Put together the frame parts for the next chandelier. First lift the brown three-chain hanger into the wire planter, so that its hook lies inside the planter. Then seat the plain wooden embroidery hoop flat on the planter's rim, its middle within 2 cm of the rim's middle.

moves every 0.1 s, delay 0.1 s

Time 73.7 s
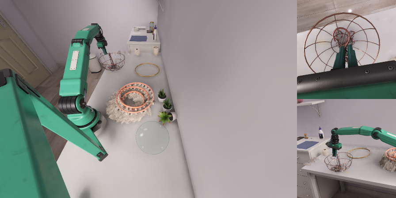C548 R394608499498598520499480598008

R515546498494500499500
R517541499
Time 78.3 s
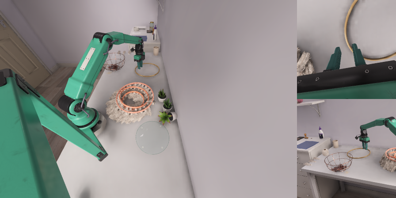C548 R481625461500600500547500588030

R502526499
hold
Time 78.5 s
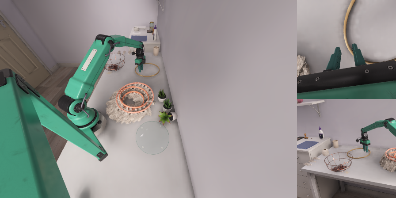C548 R482632460500600500547500588030

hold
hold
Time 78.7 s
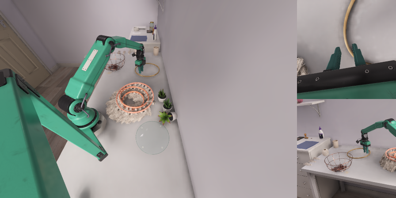C548 R482634460500600500547500588030

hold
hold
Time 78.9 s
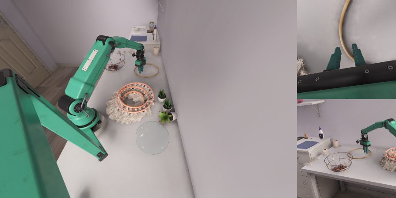C548 R482634460500600500547500588030

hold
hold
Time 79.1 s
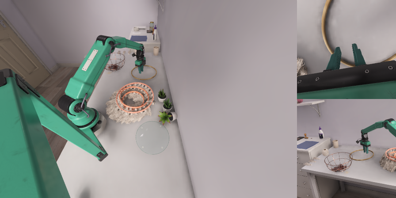C548 R482634460500600500547500588030

R494502492
R488505484
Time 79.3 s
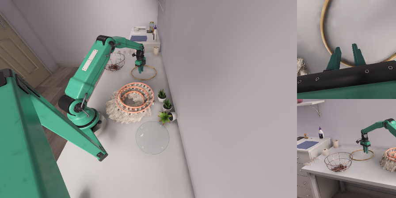C548 R482634460500600500547500588030

R481508476
R479510472
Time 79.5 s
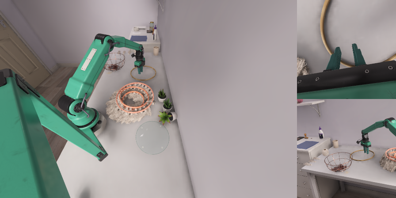C548 R480635458500600500547500588030

R480512473
R483515477
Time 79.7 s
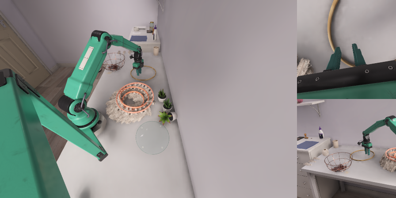C548 R476637453500600500547500588030

R489518484
R494519491
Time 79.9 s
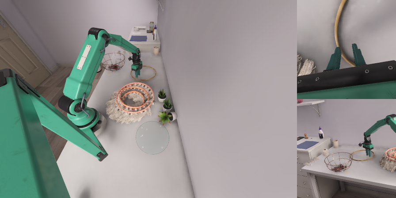C548 R474639450500600500547500588030

R497517496
R499514499
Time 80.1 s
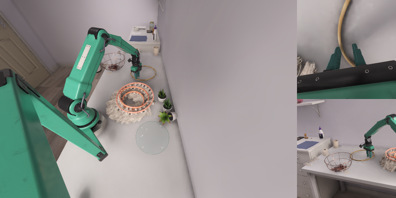C548 R473642448500600500547500588030

R499509500
hold
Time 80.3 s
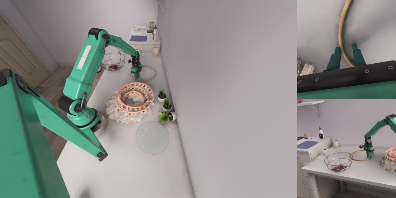C548 R473644448500600500547500588030

R500502500
hold
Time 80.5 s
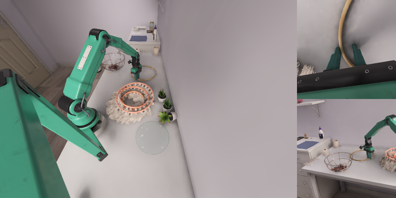C548 R473645448500600500547500588030

hold
R500500500500500500470
hold
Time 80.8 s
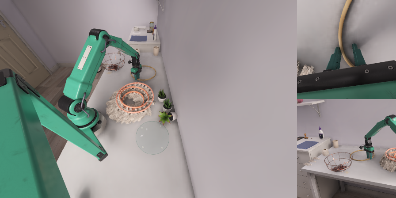C548 R473645448500600500547500588030

hold
hold
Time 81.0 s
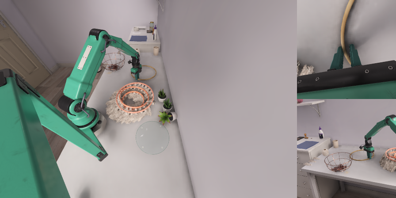C548 R473645448500600500547500588008

hold
hold
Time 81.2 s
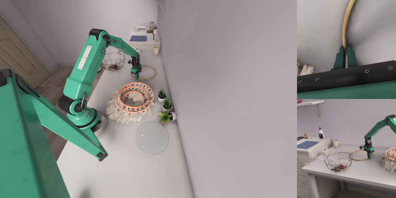C548 R473645448500600500547500588007

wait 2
R500488500
R500474500
R500455500
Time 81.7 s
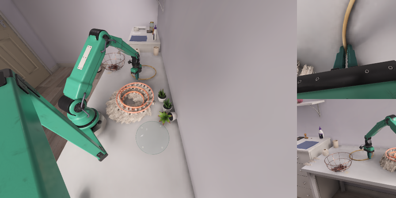C548 R473645448500600500547500588007

R500442500
R498433501
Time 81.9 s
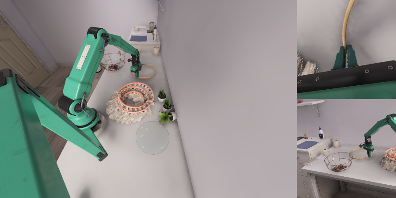C548 R473639448500600500547500588007

R494429501500499500500
R482433504500496500500
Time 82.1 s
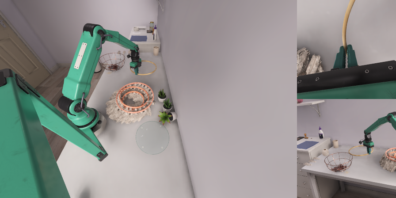C548 R473629448500600500547500588007

R469440506500493500500
R453457510500489500500
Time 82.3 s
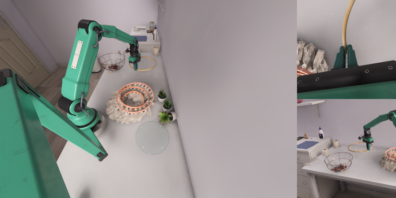C548 R471618449500600500546500589007

R442474512500487500500
R433488515500485500500
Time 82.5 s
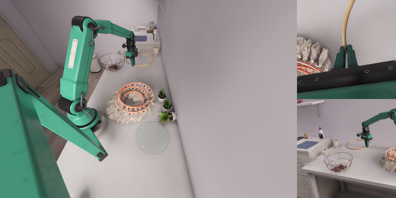C548 R465609450500600500542500591007

R430496516500485500500
R429498518500484500500
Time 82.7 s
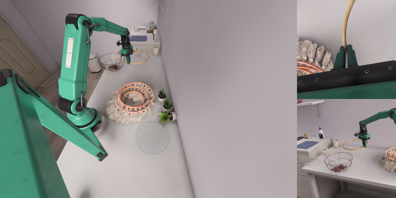C548 R455607452500600500535500594007

R429500518500484500500
R429500519500484500500
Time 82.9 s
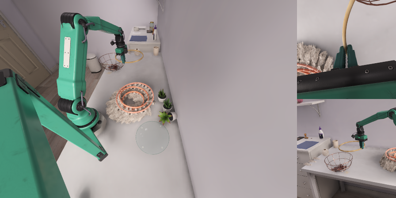C548 R444606455500600500527500596007

R430501520500484500500
R432502520500485500500
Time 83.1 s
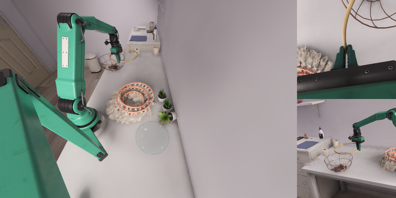C548 R432606458500600500518500598007

R437504519500486500500
R451510515500489500500
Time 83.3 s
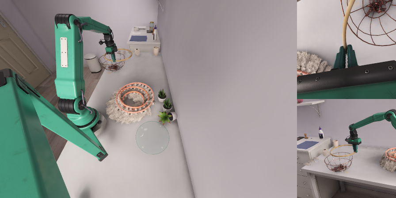C548 R422606461500600500509500600007

R467514510500492500500
R483513505
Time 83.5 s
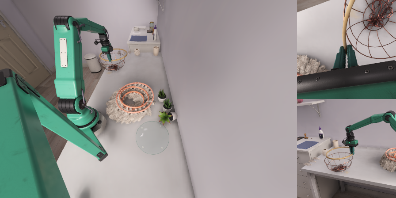C548 R412607464500600500502500600007

hold
R497503501
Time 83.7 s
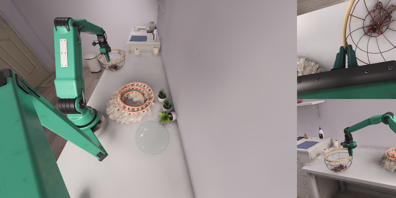C548 R409610465500600500499500600007

hold
R500501500
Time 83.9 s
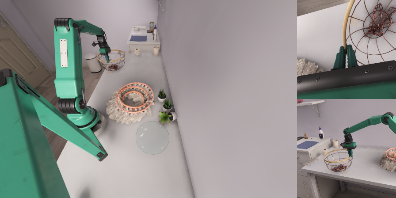C548 R408611466500600500498500600007

hold
hold
hold
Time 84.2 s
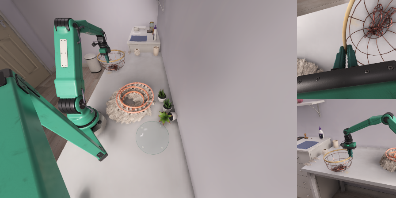C548 R408611466500600500498500600007

R500505500
R500509500
R500513500
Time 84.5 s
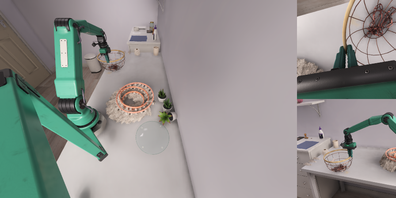C548 R408611466500600500499500600007

R500513500
R500511500
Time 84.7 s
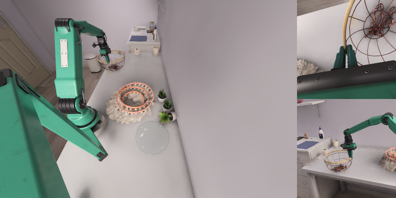C548 R408613466500600500499500600007

R500509500
R500506500
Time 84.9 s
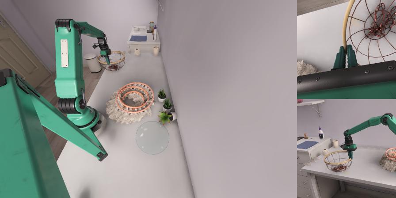C548 R408615466500600500499500600007

hold
hold
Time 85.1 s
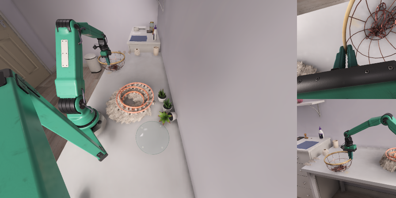C548 R408616466500600500499500600007

hold
R500500500500500500523
hold
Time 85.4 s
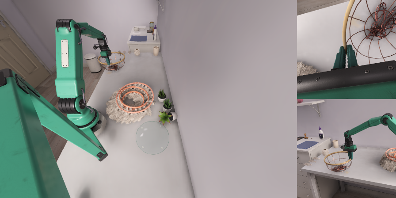C548 R408616466500600500499500600007

hold
hold
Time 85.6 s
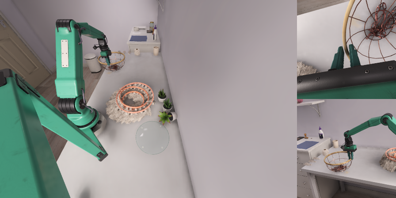C548 R408616466500600500499500600026

R500498500
R500489500
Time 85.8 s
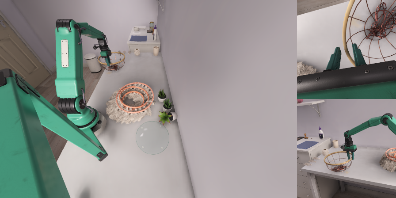C548 R408616466500600500499500600030

R500476499
R500460496
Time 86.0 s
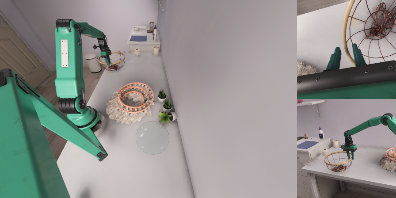C548 R408615466500600500499500600030

R500449492
R500444484
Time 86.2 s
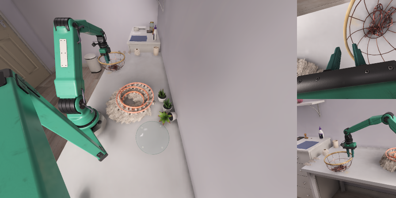C548 R408609465500600500499500600030

R501446479
R501456477
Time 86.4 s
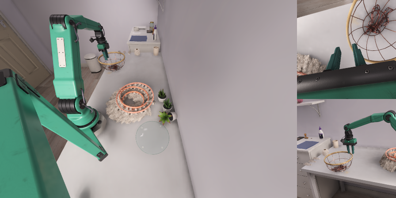C548 R408600463500600500499500600030

R501467481
R500480488
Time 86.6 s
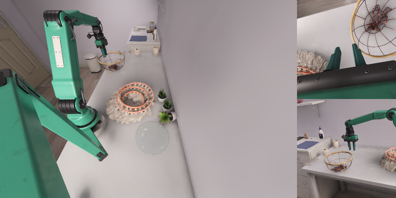C548 R408593459500600500499500600030

hold
hold
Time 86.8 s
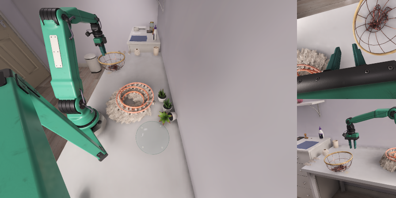C548 R408589457500600500499500600030

hold
hold
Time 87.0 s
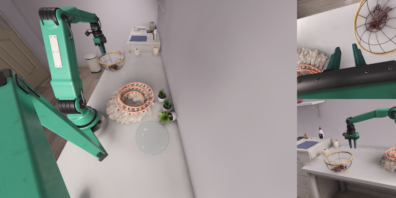C548 R408589457500600500499500600030

hold
hold
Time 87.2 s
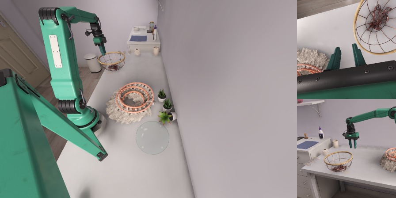C548 R408589457500600500499500600030

hold
hold
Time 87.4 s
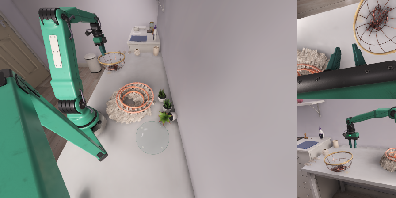C548 R408589457500600500499500600030

hold
hold
